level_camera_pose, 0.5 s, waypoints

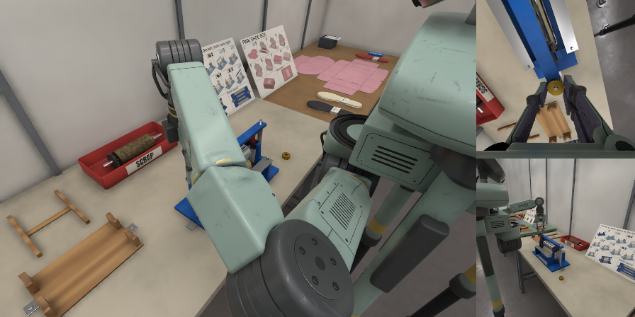R -94 396 423, 0 100 0, 51 0 -86, 28. Base. Camera 1385, 2 65 76, 100 -3 0
R477599356500600500551500414028 B500500500

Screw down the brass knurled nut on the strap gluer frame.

R477599356500600500441500419020
